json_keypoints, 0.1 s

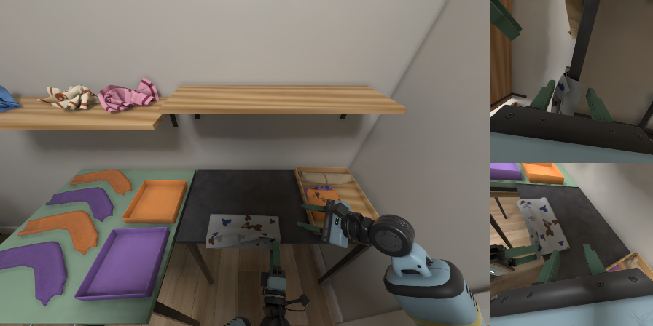R 452 -187 126, 53 64 -56, 84 -30 46, 45. L 407 -105 -11, 99 -11 7, 7 1 -100, 60. Base. Head 0 42. Camera 180 0 596, 74 0 -67, 0 -100 0
{"right": {"points": [387.9, -263.3, 193.4, 424.9, -177.5, 111.4, 479.1, -196.7, 141.6]}, "left": {"points": [288.1, -91.3, -19.8, 409.9, -104.6, -51.2, 404.2, -105.1, 28.5]}, "base": [0.0, 0.0, 0.000], "head": [0.001, 0.733]}

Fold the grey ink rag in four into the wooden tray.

{"right": {"points": [387.8, -263.2, 193.4, 425.0, -177.5, 111.5, 479.2, -196.6, 141.7]}, "left": {"points": [288.1, -91.3, -19.3, 409.7, -104.6, -48.2, 404.4, -105.1, 26.5]}, "base": [0.0, -0.1, 0.000]}
